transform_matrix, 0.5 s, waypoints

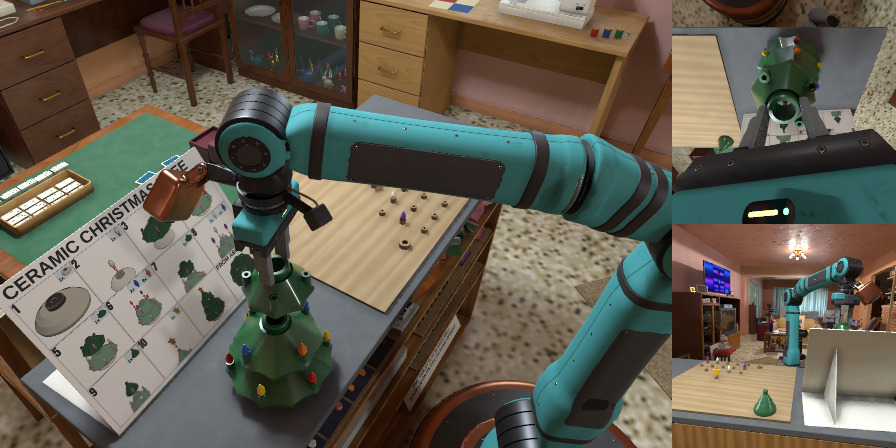R 523 156 263, 0 -1 -100, -6 100 -1, 43. Camera 227 590 812, 31 -67 -67, -91 -41 -1
matrix: -0.998 -0.064 -0.001 0.523 -0.064 0.998 -0.006 0.156 0.001 -0.006 -1.000 0.263; gripper: 0.043

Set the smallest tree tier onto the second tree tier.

matrix: -0.998 -0.070 0.001 0.527 -0.070 0.998 0.000 0.170 -0.001 0.000 -1.000 0.218; gripper: 0.033
